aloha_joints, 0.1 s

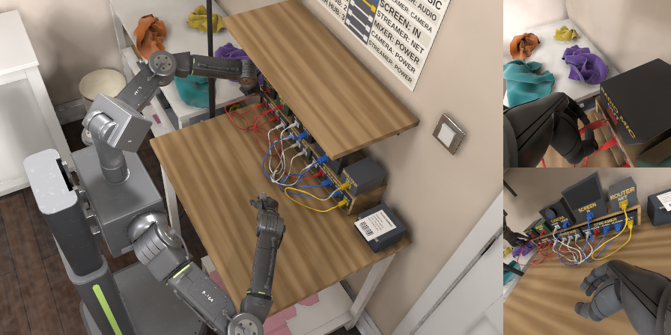R joints 36 67 -37 129 86 -52 81, 428 -125 128, -21 86 -47, 91 0 -41, 18, tips 12 24 105, 20 55 105, 5 54 106, -8 34 56, -18 33 50. L joints 107 33 -122 63 86 -68 133, 696 306 110, 42 -31 -85, 0 -94 34, 1, tips 15 -29 90, 16 -47 92, 5 -37 53, -8 -36 47, -18 -35 42. Torso joints 600. Base. Camera -67 -842 1395, 34 52 -78, 86 -50 4
[1.860, 0.575, -2.122, 1.092, 1.502, -1.186, 2.327, 0.01, 0.015, -0.029, 0.090, 0.016, -0.047, 0.092, 0.005, -0.037, 0.053, -0.008, -0.036, 0.047, -0.018, -0.035, 0.042, 0.633, 1.176, -0.644, 2.252, 1.507, -0.900, 1.412, 0.23, 0.012, 0.024, 0.105, 0.020, 0.055, 0.105, 0.005, 0.054, 0.106, -0.008, 0.034, 0.056, -0.018, 0.033, 0.050, 0.600, 0.000, 0.000, 0.000]

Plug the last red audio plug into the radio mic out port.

[1.859, 0.570, -2.127, 1.093, 1.481, -1.180, 2.389, 0.00, 0.015, -0.034, 0.087, 0.017, -0.040, 0.088, 0.005, -0.037, 0.053, -0.008, -0.036, 0.047, -0.018, -0.036, 0.042, 0.634, 1.176, -0.644, 2.252, 1.507, -0.901, 1.412, 0.22, 0.012, 0.024, 0.105, 0.020, 0.055, 0.105, 0.005, 0.054, 0.106, -0.008, 0.034, 0.056, -0.017, 0.033, 0.050, 0.600, 0.000, 0.000, 0.000]
